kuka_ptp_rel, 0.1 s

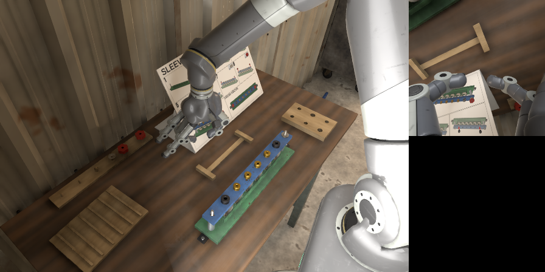R joints 49 37 34 110 -44 50 -61, 534 -192 104, -1 0 -100, 64 77 -1, 34, tips 0 -30 158, 30 123 159, 0 27 160, -30 124 157. Torso joints 815. Base. Camera 217 410 816, 32 -62 -72, -88 -47 2

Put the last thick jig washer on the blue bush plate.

PTP_REL {A1 -1.98, A2 1.52, A3 0.46, A4 -2.35, A5 -1.19, A6 1.28, A7 -2.59}
GRIP(33.9)
